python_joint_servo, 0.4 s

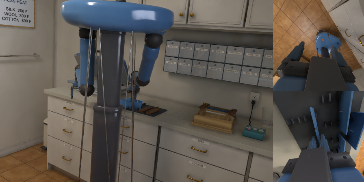R joints -18 29 65 0 -94 132, 582 -49 52, 0 0 -100, -91 40 0, 18. L joints 30 -14 127 0 -113 -15, 300 343 92, 0 0 -100, 26 -97 0, 94. Torso joints 824. Base. Camera -1530 -348 591, 97 13 -21, 15 -99 9
right.servo_j([-0.321, 0.513, 1.129, -0.001, -1.645, 2.308])
right.gripper.move(0.018)
left.servo_j([0.524, -0.249, 2.214, 0.001, -1.966, -0.262])
left.gripper.move(0.094)
torso.move(0.824)
base.move(0.000, 0.000, 0.000)

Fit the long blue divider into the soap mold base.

right.servo_j([-0.319, 0.512, 1.123, -0.001, -1.636, 2.306])
right.gripper.move(0.000)
